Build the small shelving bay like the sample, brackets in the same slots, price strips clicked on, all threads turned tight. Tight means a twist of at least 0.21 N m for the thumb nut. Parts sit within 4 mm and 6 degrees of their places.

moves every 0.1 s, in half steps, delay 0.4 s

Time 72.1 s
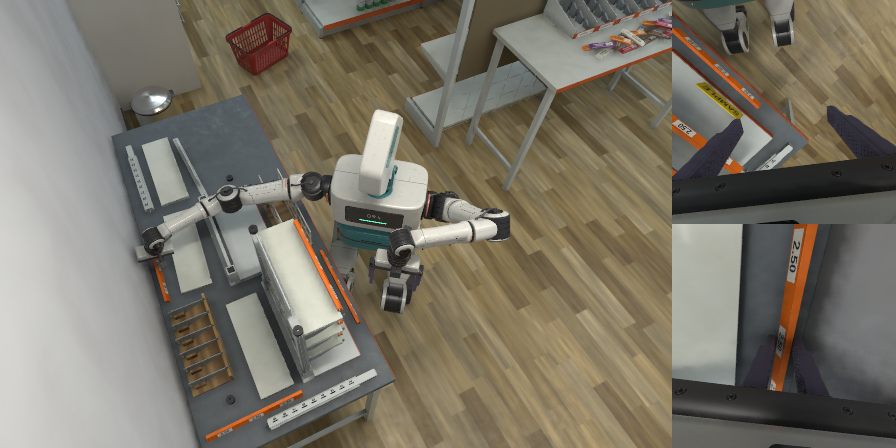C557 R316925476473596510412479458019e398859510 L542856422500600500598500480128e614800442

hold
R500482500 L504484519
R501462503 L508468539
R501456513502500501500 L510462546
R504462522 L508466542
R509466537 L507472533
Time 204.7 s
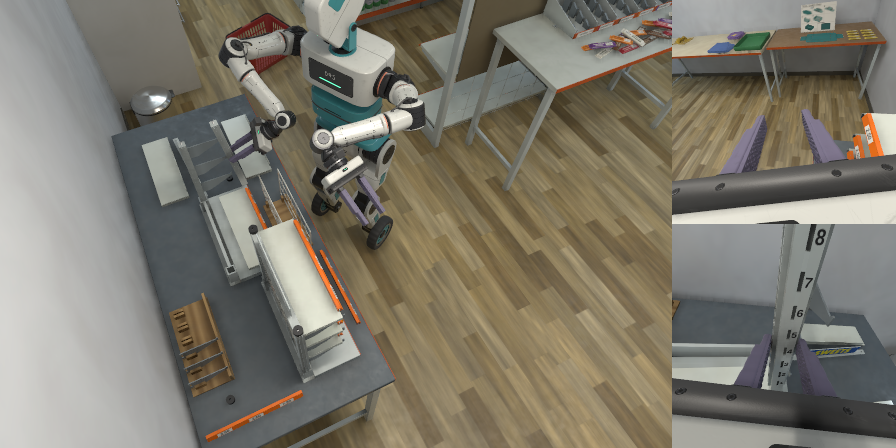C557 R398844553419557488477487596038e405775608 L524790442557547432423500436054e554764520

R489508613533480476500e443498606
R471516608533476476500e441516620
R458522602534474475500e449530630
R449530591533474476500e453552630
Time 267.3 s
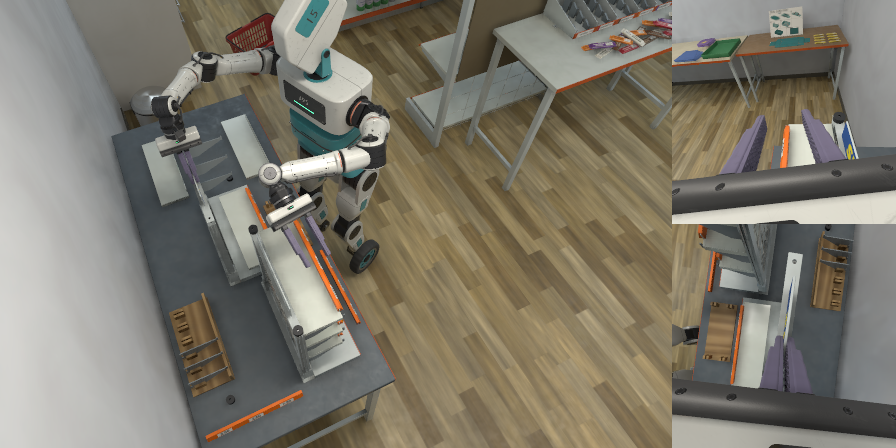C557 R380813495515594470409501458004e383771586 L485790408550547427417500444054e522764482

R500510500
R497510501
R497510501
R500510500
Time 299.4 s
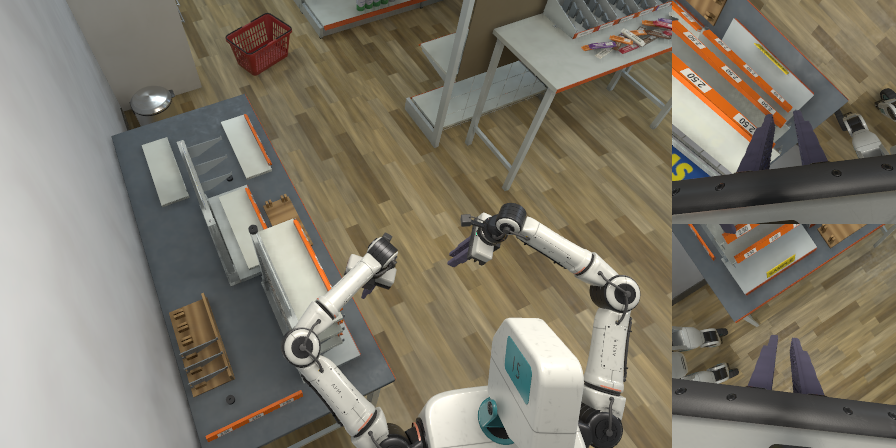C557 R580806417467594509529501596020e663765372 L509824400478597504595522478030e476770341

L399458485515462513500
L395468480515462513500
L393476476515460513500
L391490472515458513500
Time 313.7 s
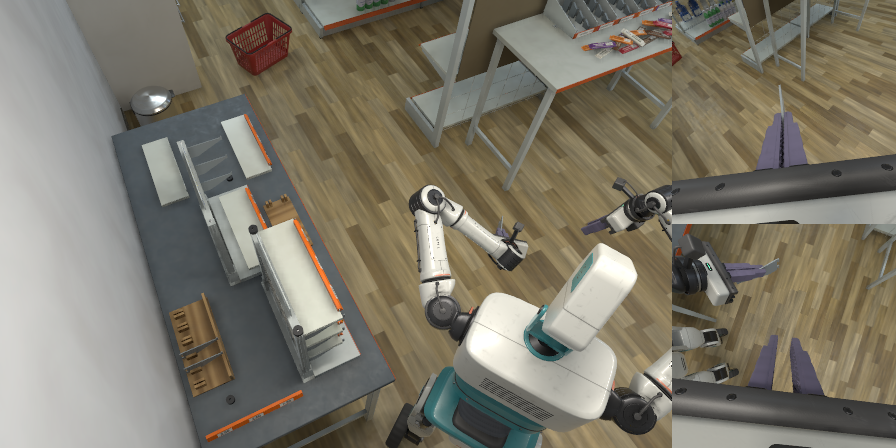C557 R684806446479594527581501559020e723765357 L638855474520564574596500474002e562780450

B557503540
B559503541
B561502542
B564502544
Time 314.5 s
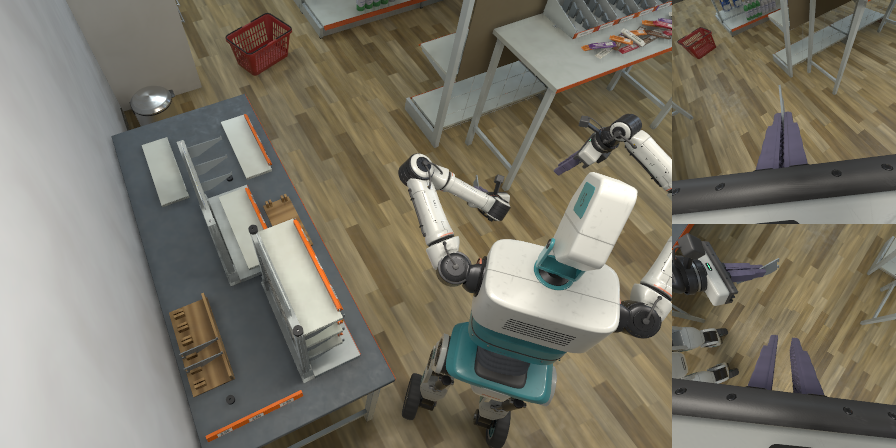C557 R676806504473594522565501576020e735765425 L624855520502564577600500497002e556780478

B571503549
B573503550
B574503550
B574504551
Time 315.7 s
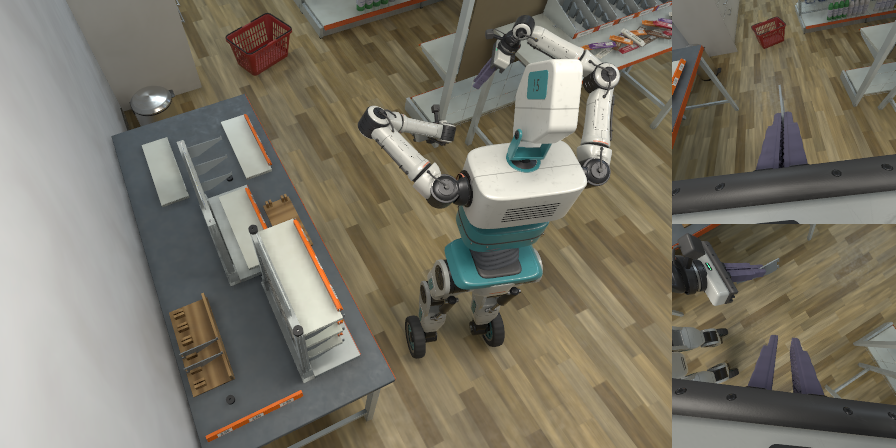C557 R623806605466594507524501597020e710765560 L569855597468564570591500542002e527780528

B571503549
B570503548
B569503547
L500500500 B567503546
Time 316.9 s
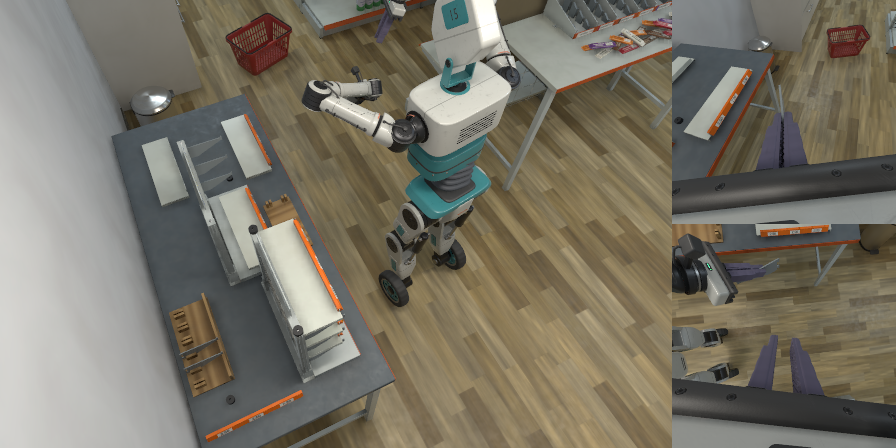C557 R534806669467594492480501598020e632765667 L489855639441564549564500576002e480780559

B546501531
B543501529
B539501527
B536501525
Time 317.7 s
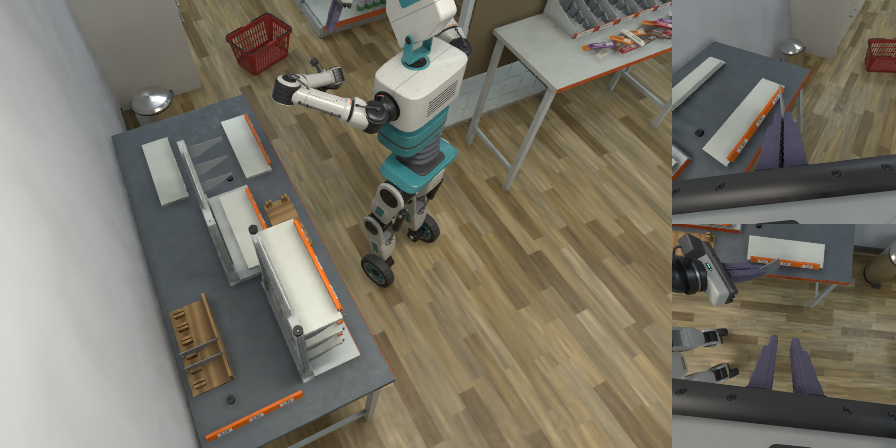C557 R486806685469594486461501592020e582765703 L448855646433564537548500588002e454780566

B518500513
B514500510
B511500507
R502500501 L502500501 B507500505
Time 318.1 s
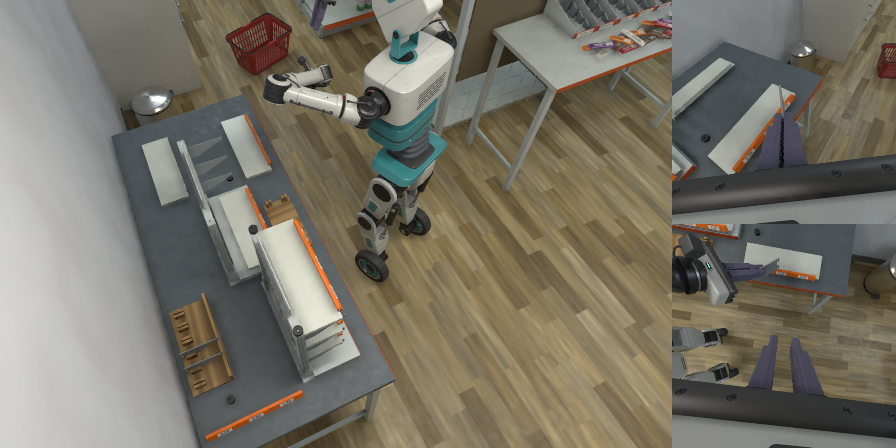C557 R472806688470594484456501590020e565765712 L436855647430564533543500590002e446780568

B504500503
B501500504
B500500512
B500500523
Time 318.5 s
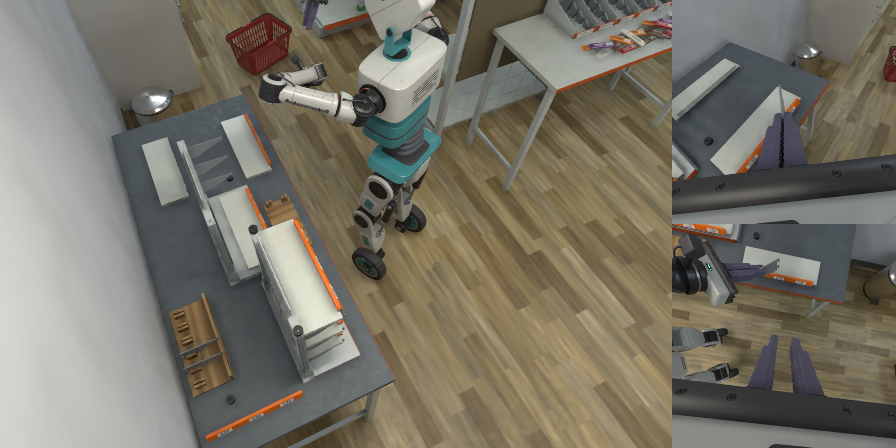C557 R465806689470594483453501588020e556765716 L430855647430564531540500592002e442780568

R498500496 L499500497 B500500534
L498500496 B500500543
B500500552
B500500560
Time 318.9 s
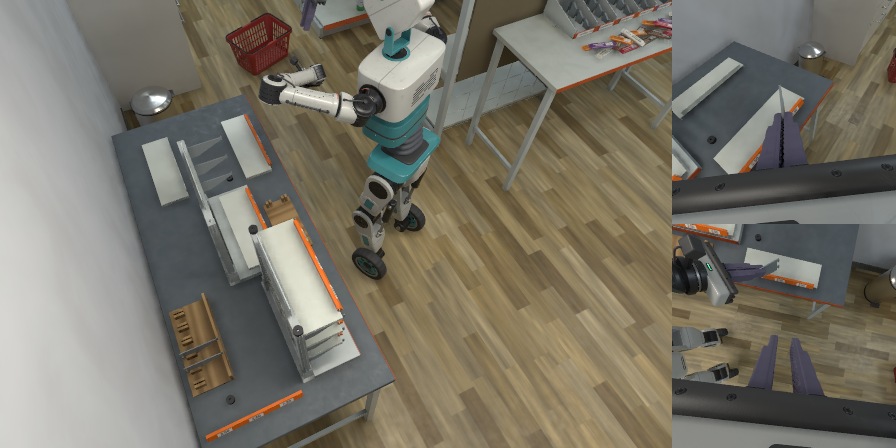C557 R463806686470594482451501587020e553765716 L429855644429564529537500593002e442781567

R498500499 B500500566
B500500571
B500500575
L501500498 B500500577
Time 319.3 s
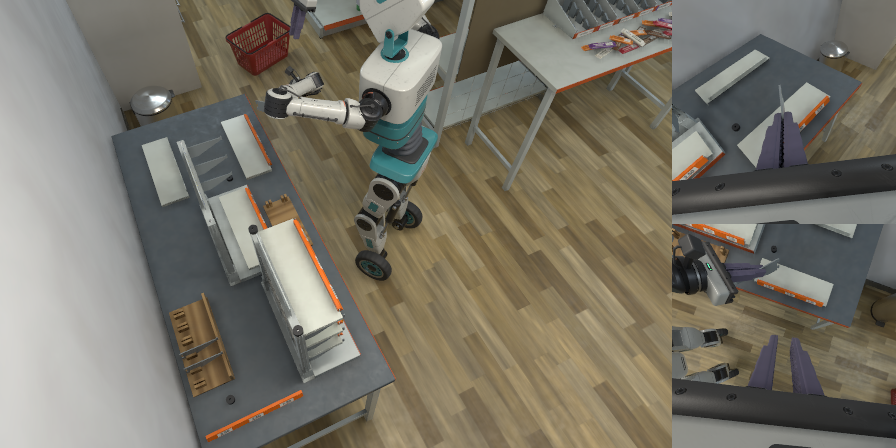C557 R452806671473594478439501579020e539765714 L425855624425564518524500597002e448781551

L501500498500498500500 B500500578
B500500577
B500500574
B500500570
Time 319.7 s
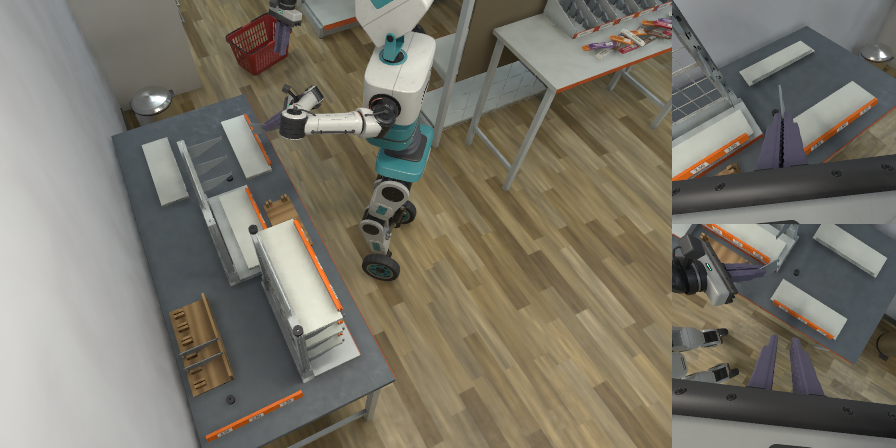C557 R439806644479594473423501564020e515765705 L424855592423564502502500600002e462781527

B500500565
B500500558
L499498502 B500500550
B500500541
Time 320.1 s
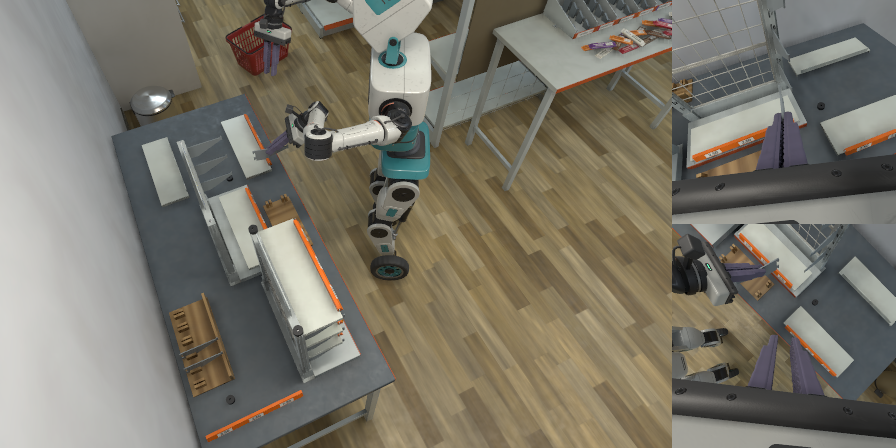C557 R433806614486594469410501544020e493765691 L430855560425564483478500598002e483781505

R501500503 B500500531
L499500502 B500500520
B500500509
R498500503 L498500503
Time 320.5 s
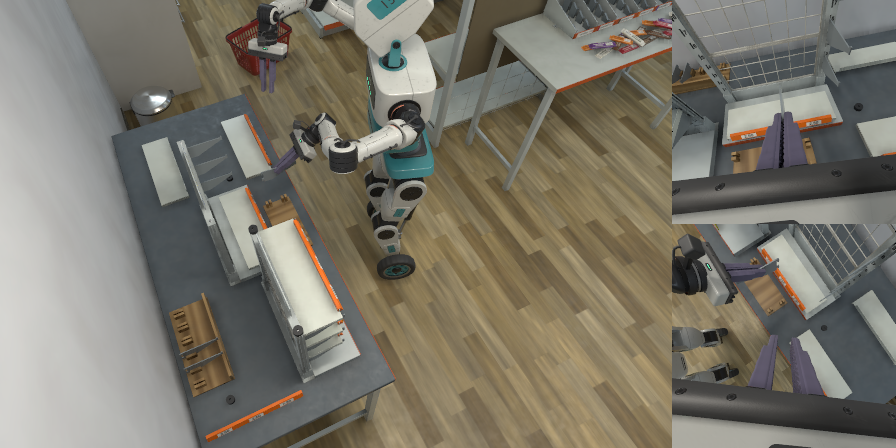C557 R433806592491594467404501528020e478765677 L439855538429564471462500592002e502781492

hold
L502500501500502500500
hold
hold
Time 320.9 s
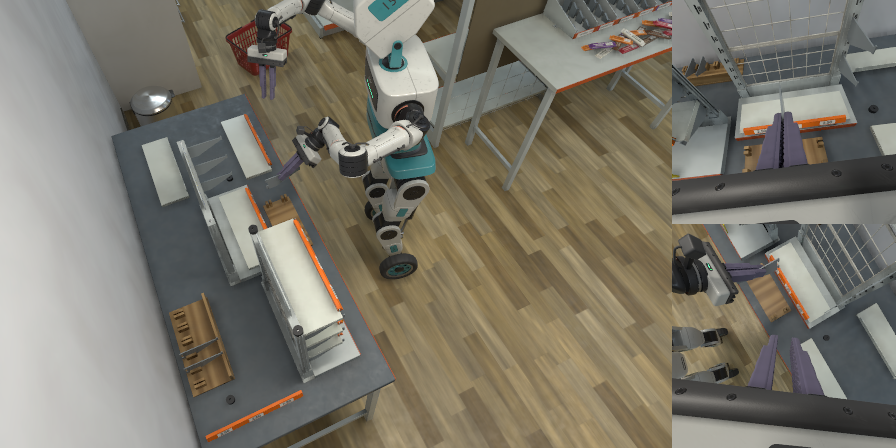C557 R434806585493594466403501523020e473765671 L443855532431564467457500590002e509781489

hold
L487514472
L474528442
L469540421
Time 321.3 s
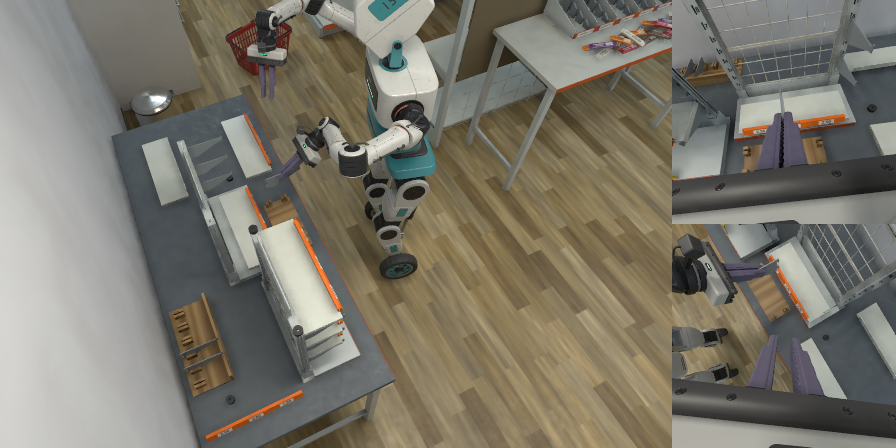C557 R434806586493594466403501523020e473765671 L443855532430564468458500591002e509781489

L465544416
L464544413e539540464
L464544413
L467544413e535540473
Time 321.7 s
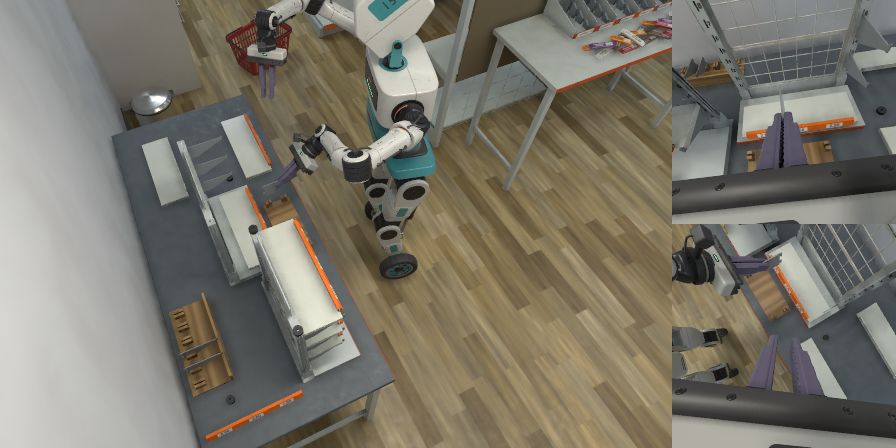C557 R434806586493594466403501523020e473765671 L439859524430564468458500591002e512783485

L467546413e529542478
L467546413
L466544414
L464544418e509532494
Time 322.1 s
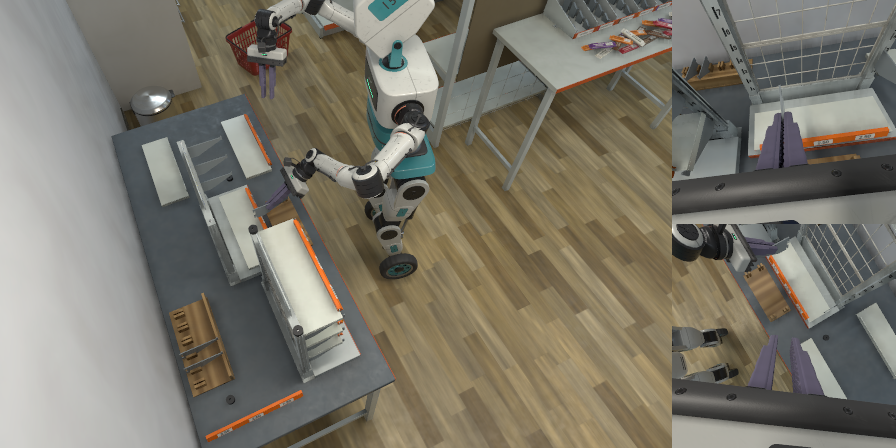C557 R434806586493594466403501523020e473765671 L431869505431564468458500591002e521791477

L463540422
L466530436
L466518453499500502500
L468510472
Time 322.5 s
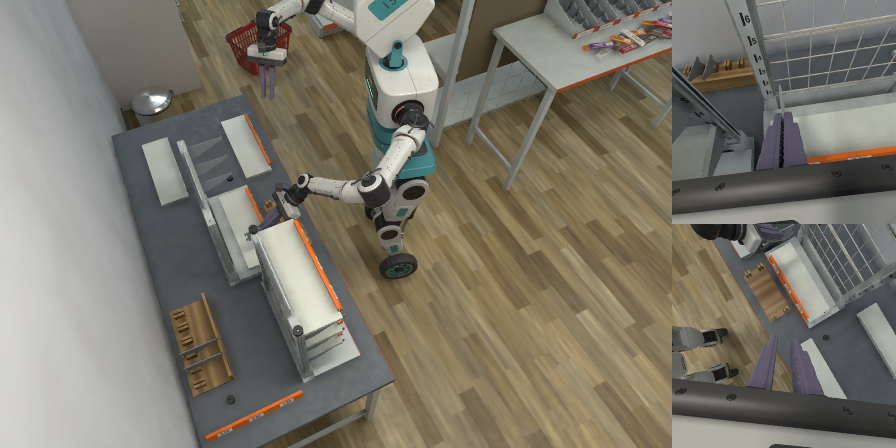C557 R434806586493594466403501523020e473765672 L423880485430564468458500591002e526798473

L471502485
L483498493
hold
hold
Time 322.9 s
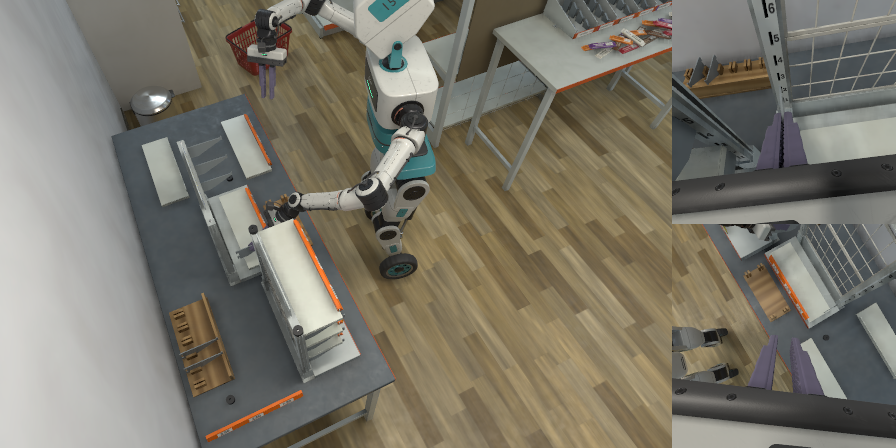C557 R434806586493594466403501523020e473765671 L416886472430564467458500591002e524803474

hold
hold
L496502499
L492502497501500498500
L491502496
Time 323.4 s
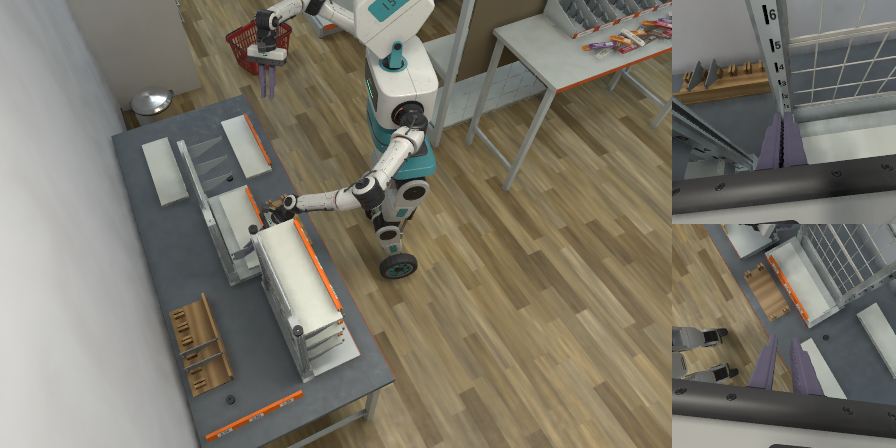C557 R434806586493594466403501523020e473765671 L413886471430564467458500591002e522804475

L489500495
L491500496
L491500496
L492500497
L494500498
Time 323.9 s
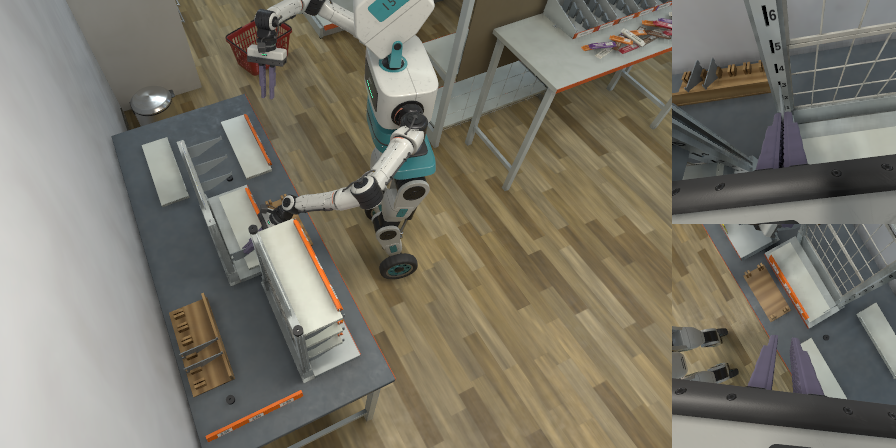C557 R434806586493594466403501523020e473765671 L411886470431564468458500591002e520804476

L497504498
L500508500
L500510500
L502510501
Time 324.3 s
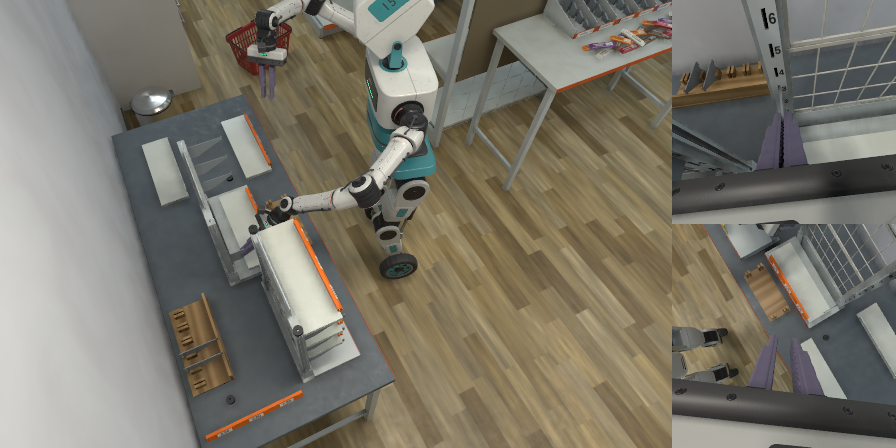C557 R434806586493594466403501523020e473765671 L409887469431564468458500591002e519804477

L502506501
hold
hold
L500504500501500498516
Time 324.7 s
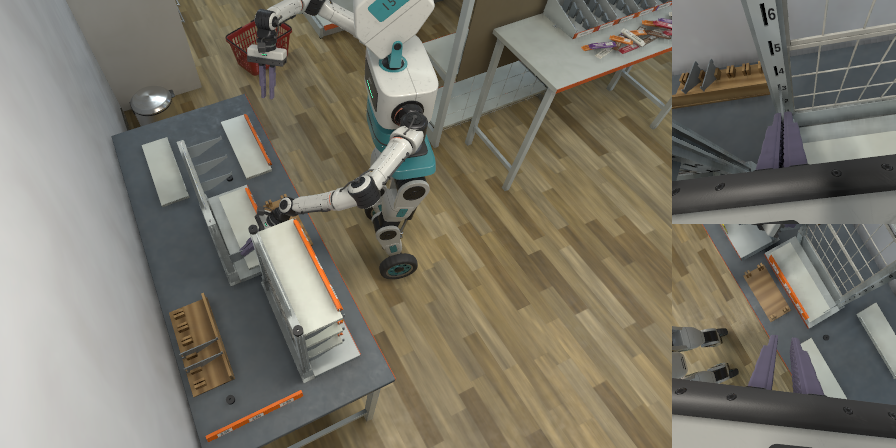C557 R434806586493594466403501523020e473765671 L409888469431564468458500591002e518806478

hold
hold
hold
hold
hold
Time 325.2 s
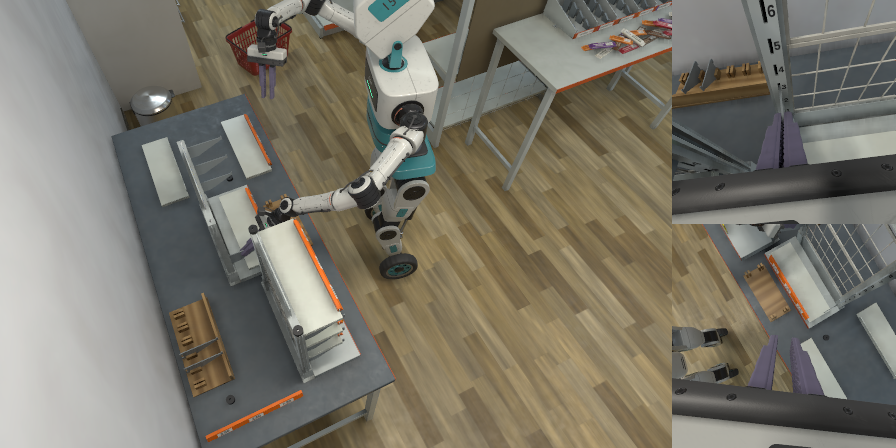C557 R434806586493594466403501523020e473765671 L409888469430564467458500591002e518806478

hold
L516478508e514480490
L530456516e528470480
L535450516e536472476
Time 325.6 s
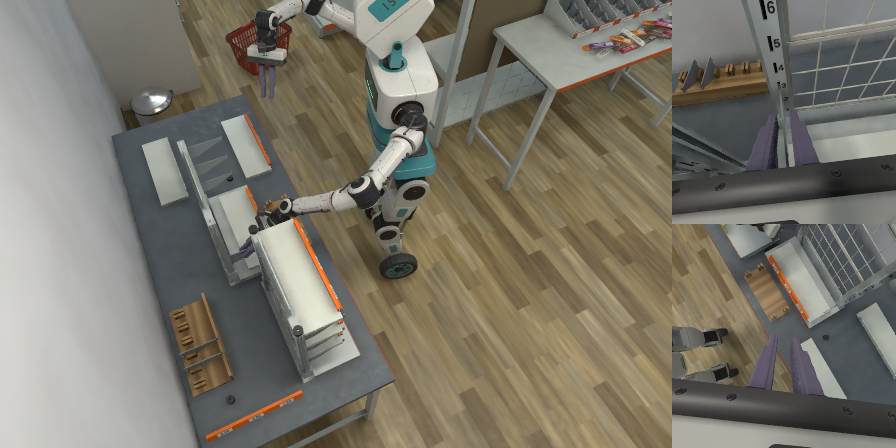C557 R434806586493594466403501523020e473765671 L409889469431564468458500591018e518806478

L531454518e534476482
L512440525e518470491
L494424530e506464499
L483410522e497458505
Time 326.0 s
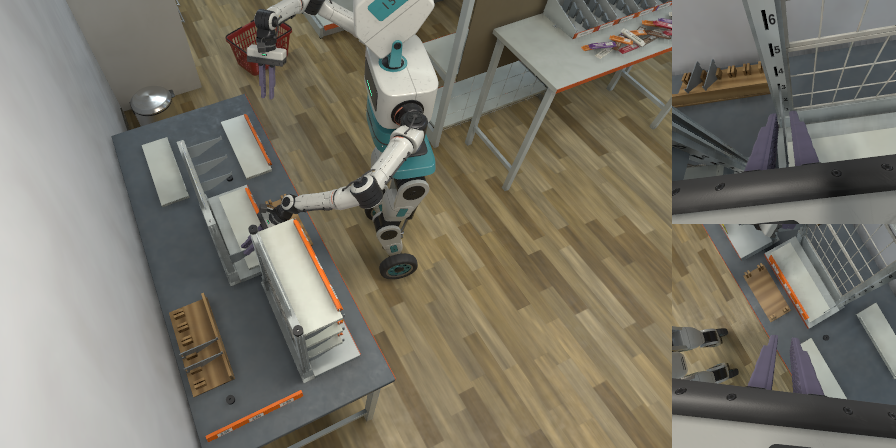C557 R434806585493594466403501523020e473765671 L412884471430564467458500591018e521802476

L481402511e502458504
L483398500e508456503
L490396493
L496394488
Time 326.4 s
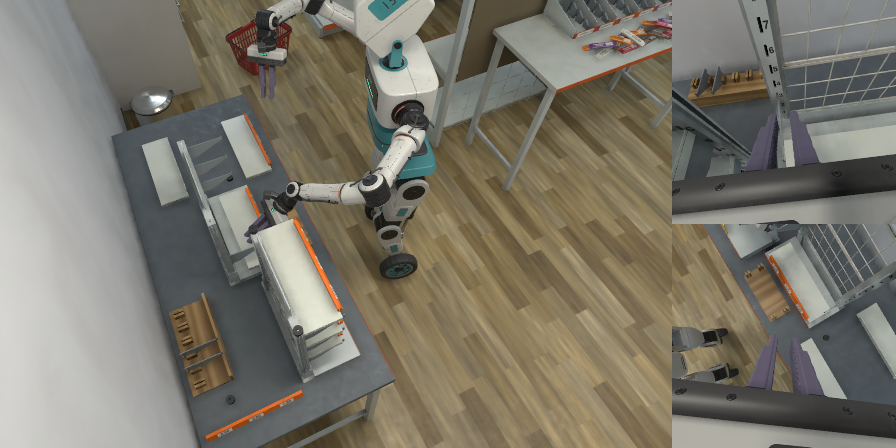C557 R434806586493594466403501523020e473765671 L415870476430564468458500591018e526796473

L502396482
L508398481e523466498
L510398485e522466500
L512406489e519472501
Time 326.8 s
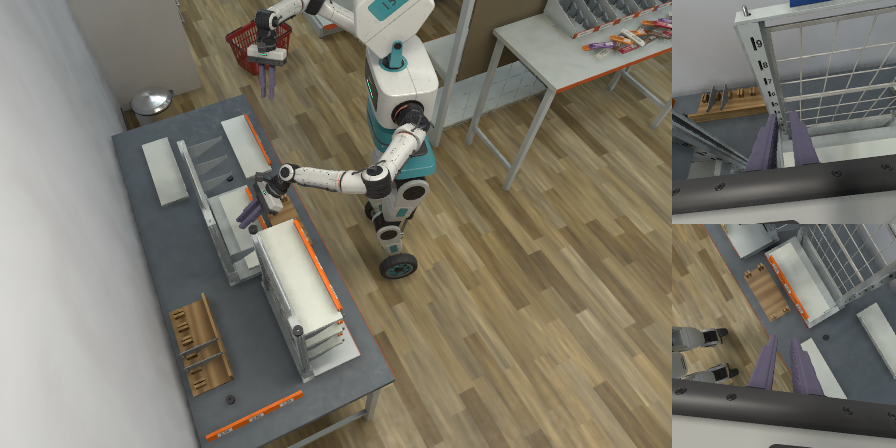C557 R434806586493594466403501523020e473765671 L412848477431564468458500591018e527787474

L513418492e513478502
L511436495e509480504
L506456499
L503478499
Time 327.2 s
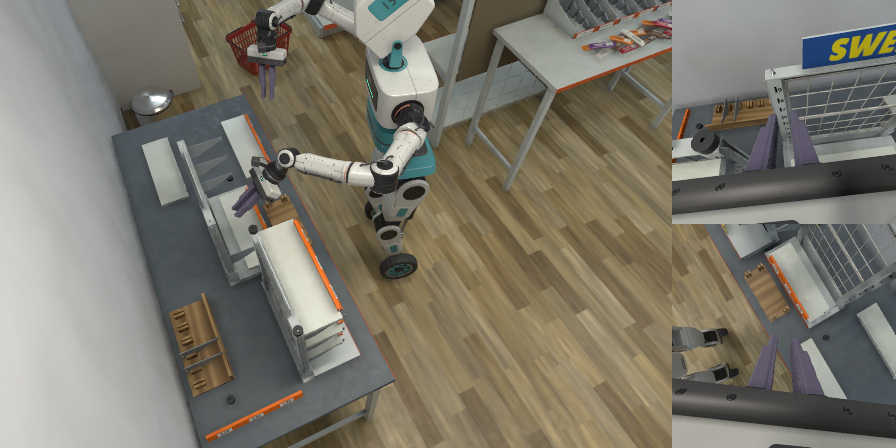C557 R434806586493594466403501523020e473765671 L413825473430564468458500591018e532780473

hold
L500500500
hold
hold
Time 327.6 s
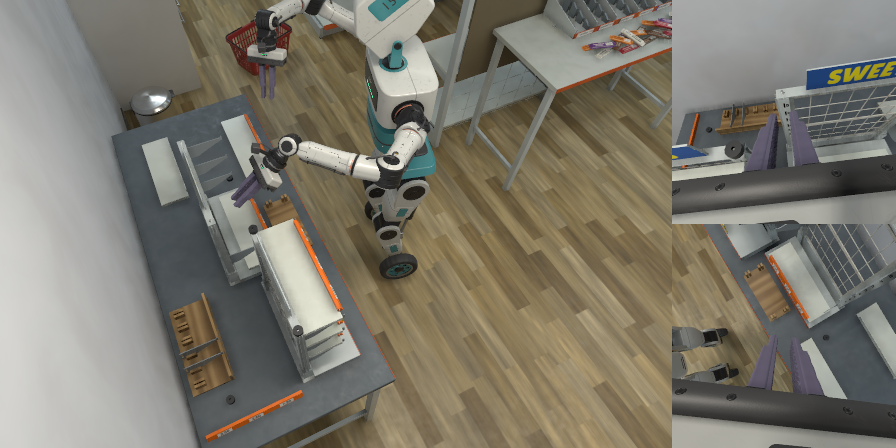C557 R434806586493594466403501523020e473765671 L416811472431564468458500591018e535775474

B500500495
B500500487
B500500477
L498500503 B500500467
R501500503 B500500459
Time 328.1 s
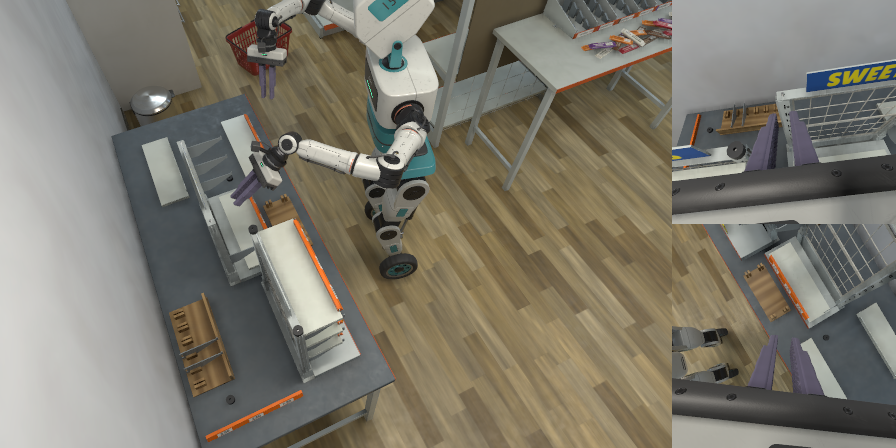C557 R434806586493594466403501523020e473765671 L416810472431564468458500591018e535775474

B500500451
R499500502 L499500502 B500500444
R499500502 B500500437
B500500432
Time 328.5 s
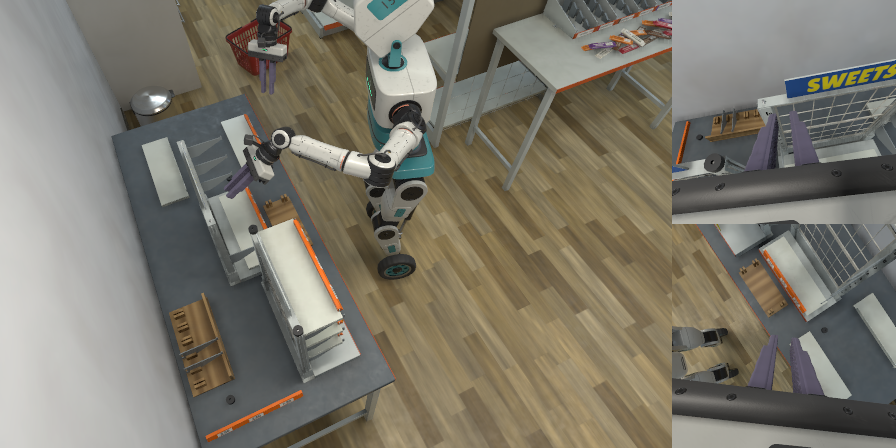C557 R433806594491594467404501530020e478765677 L408810482429564472464500593018e526775476

R501500503 B500500427
L499498502 B500500424
B500500422
B500500420
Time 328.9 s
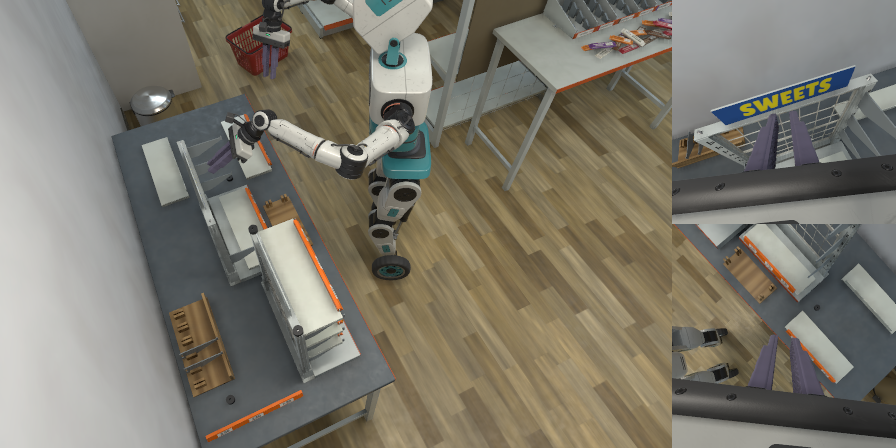C557 R433806617485594469411501545020e492765691 L389810511425564485480500598018e505775485

B500500420
B500500421
B500500424
B500500427
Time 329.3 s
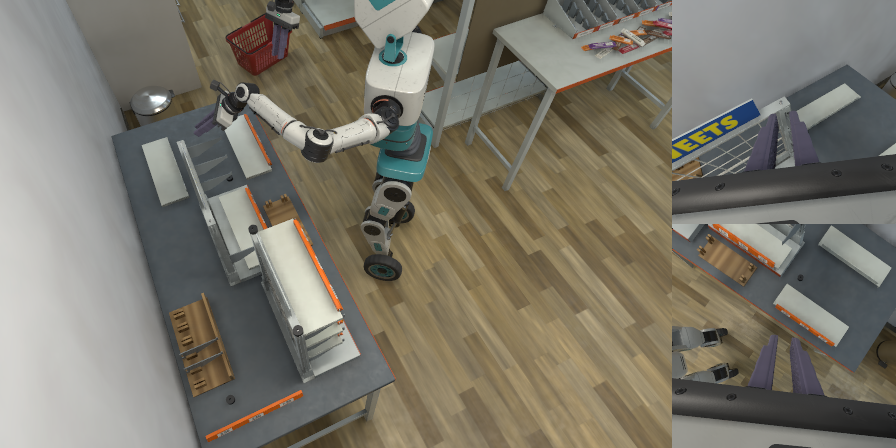C557 R440806647478594473424501565020e514765705 L372810554424564502503500600018e479775502

L501500498 B500500432
B500500437
B500500444
B500500451
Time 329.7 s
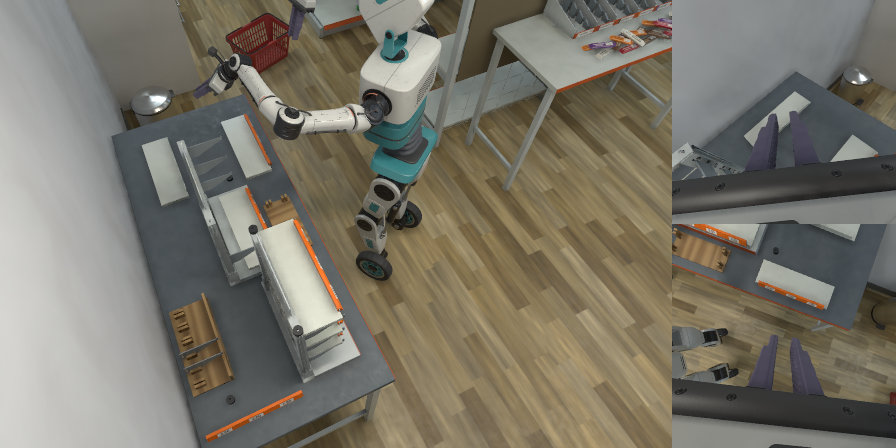C557 R454806675472594479441501581020e540765714 L366810602426564521527500596018e457775525

R498500499 L499500497 B500500459
B500500467
R499500497 L499500497 B500500476
R499500497 B500500486
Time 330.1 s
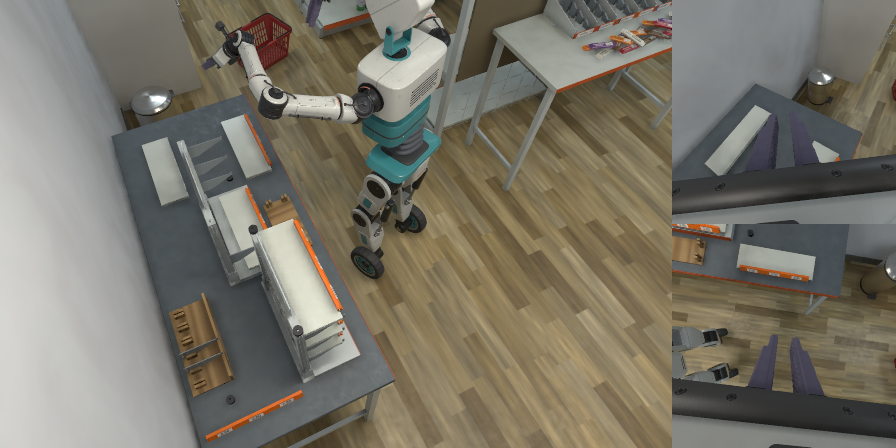C557 R470806695469594485458501591020e562765717 L370810640432564535545500589018e444775548

R497500498 L498500496
B498500499
B495500498
B491500495
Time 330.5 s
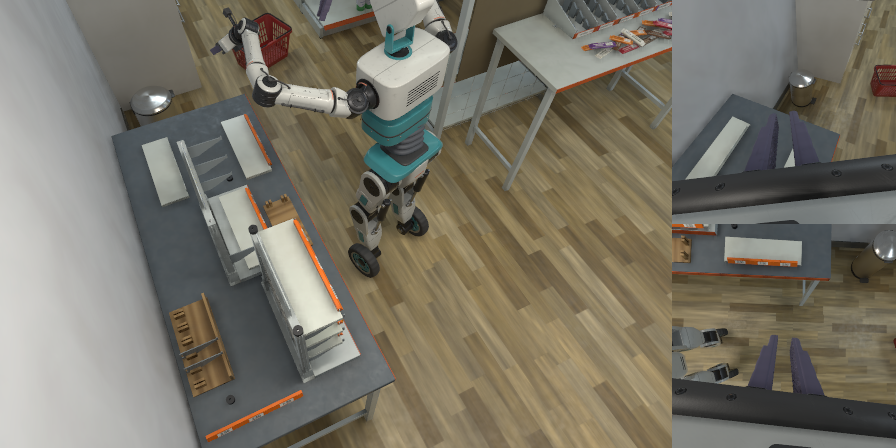C557 R480806705467594488468501595020e574765716 L375810660436564542555500584018e439775560

B487500493
B484500491
B480500490
B477500488
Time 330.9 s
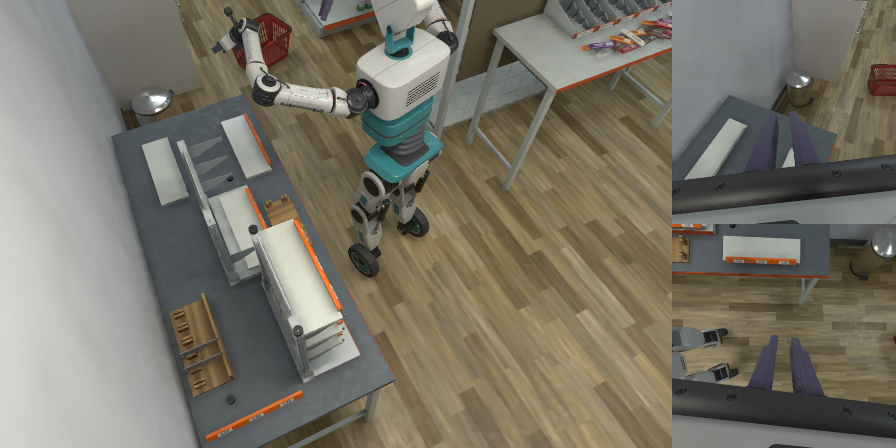C557 R481806705467594489469501595020e576765715 L375810661436564542555500583018e439775561

B474501486
B471501484
B467500483
B464500481
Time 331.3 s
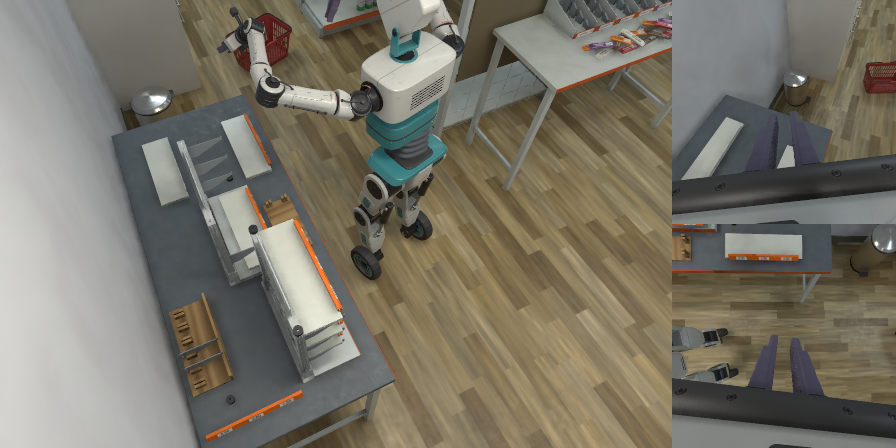C557 R489806701467594489472501596020e583765710 L382810661437564544558500582018e442775559

R503498499 L503498499 B461501480
L502500501 B458501478
R501500498 L500500500 B455501477
B453501475
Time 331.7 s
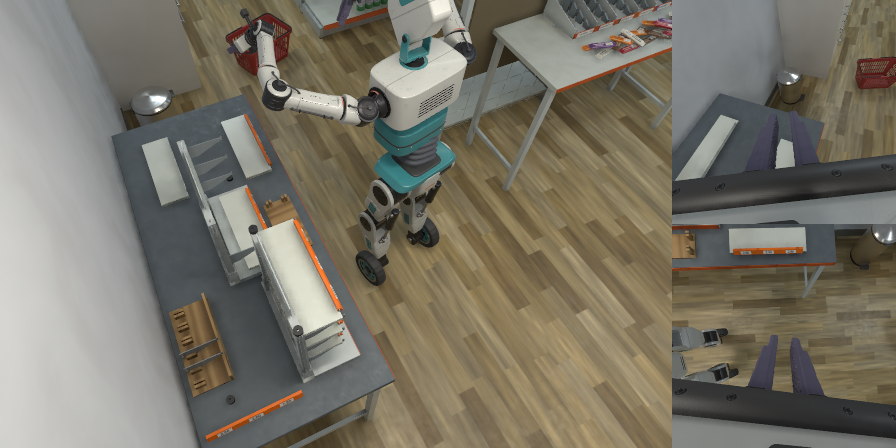C557 R502806695467594491476501597020e596765699 L393810660440564547561500579018e448775555

B450501473
B447501472
B445502471
B443502470
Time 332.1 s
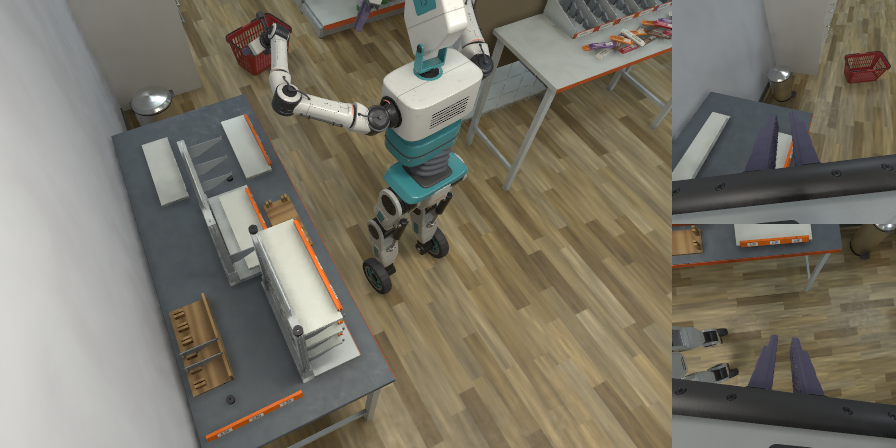C557 R520806685466594493483501599020e614765682 L409810657443564551567500575018e457775549

L500500500 B440502469
B438502467
B436502466
B434502466
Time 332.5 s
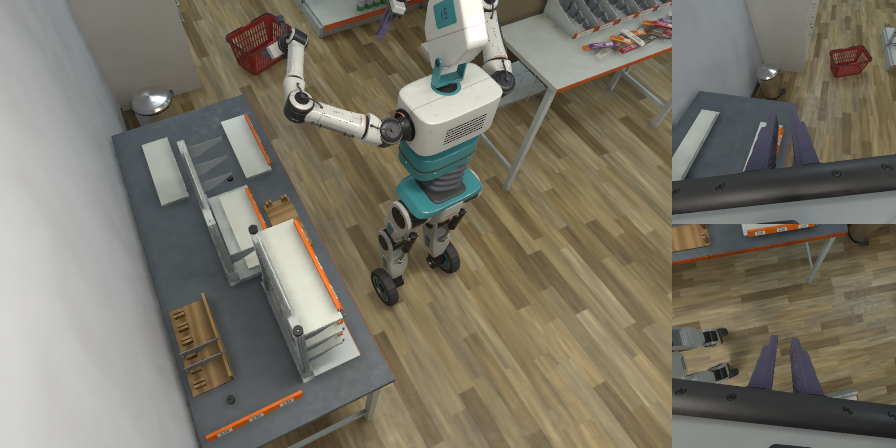C557 R542806670466594496491501600020e636765660 L429810652447564556573500569018e467775540

R500500500 B433502465
B431502464
B430502463
B429503462
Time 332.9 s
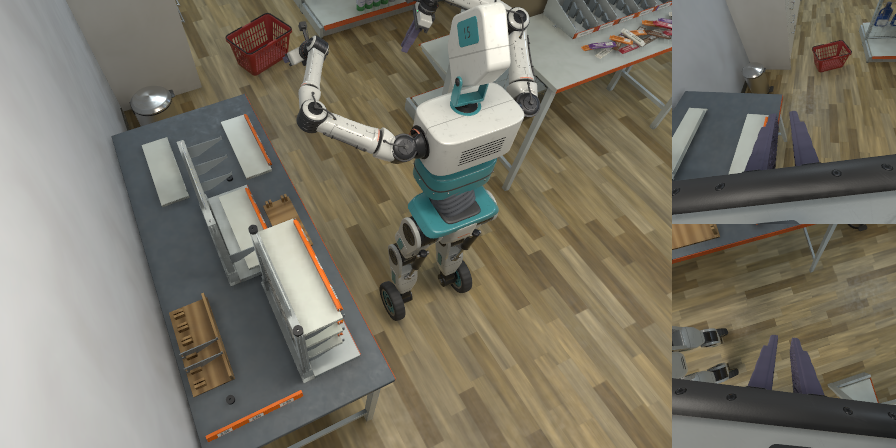C557 R566806651465594500502501600020e658765631 L451810644453564561579500561018e479775529

B428503462
B427503462
B426502461
B425502460
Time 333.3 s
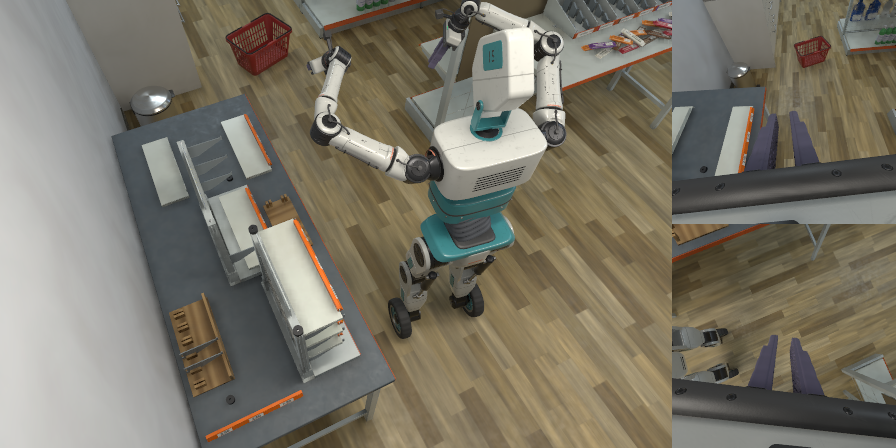C557 R590806626466594504513501599020e679765596 L475810632460564565585500552018e490775515

B425503460
L500500500 B425503461
B425503461
B425503461
